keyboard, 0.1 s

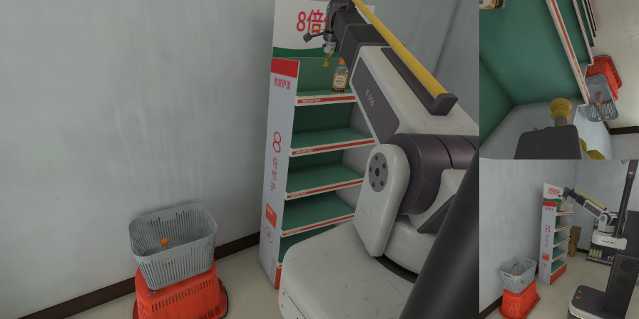R 344 77 1053, 3 95 30, 19 29 -94, 40. Camera 1362, 1 43 90, 100 -1 0

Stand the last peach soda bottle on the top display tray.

> a16 f10 s15 q1
